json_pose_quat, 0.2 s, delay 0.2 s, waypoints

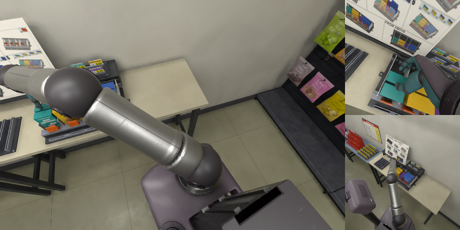R 633 435 116, -11 28 -95, 97 -19 -17, 38, tips 15 20 125, 24 73 126, 6 73 125, -10 40 66, -22 39 59. Base. Camera 2 124 694, 45 -24 -86, -47 -88 0
{"arm": {"position": [0.633, 0.435, 0.116], "rotation": [0.146, -0.770, -0.619, -0.046], "gripper": 0.038, "thumb": [0.015, 0.020, 0.125], "index": [0.024, 0.073, 0.126], "middle": [0.006, 0.073, 0.125], "ring": [-0.010, 0.040, 0.066], "little": [-0.022, 0.039, 0.059]}, "base": [0.000, 0.000, 0.000]}

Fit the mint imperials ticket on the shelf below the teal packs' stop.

{"arm": {"position": [0.632, 0.427, 0.133], "gripper": 0.015, "thumb": [0.015, 0.031, 0.125], "index": [0.024, 0.063, 0.126], "middle": [0.006, 0.063, 0.125], "ring": [-0.010, 0.040, 0.065], "little": [-0.021, 0.039, 0.060]}}
